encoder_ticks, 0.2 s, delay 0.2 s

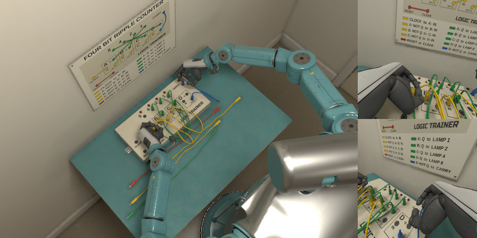R joints 76 33 -89 59 116 -32 1, 626 -136 114, -15 55 -82, 97 26 0, 4, tips 18 33 107, 18 61 108, 7 43 74. L joints 41 32 -60 95 2 -39 116, 579 72 95, 34 -72 -61, -91 -42 -1, 0, tips 17 -38 106, 19 -53 108, 6 -45 63. Torso joints 339. Base. Camera 151 345 1387, 27 -26 -93, -69 -73 0
2917,2424,1034,2725,3373,1679,2061,4,18,33,107,18,61,108,7,43,74,2516,2411,1365,3127,2073,1602,3370,0,17,-38,106,19,-53,108,6,-45,63,339,0,0,2048

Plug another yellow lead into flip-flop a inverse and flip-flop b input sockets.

2917,2424,1034,2725,3371,1679,2060,4,18,33,106,18,61,108,7,43,75,2443,2355,1447,3092,1946,1715,3437,0,18,-44,103,20,-47,104,6,-45,64,339,0,0,2048
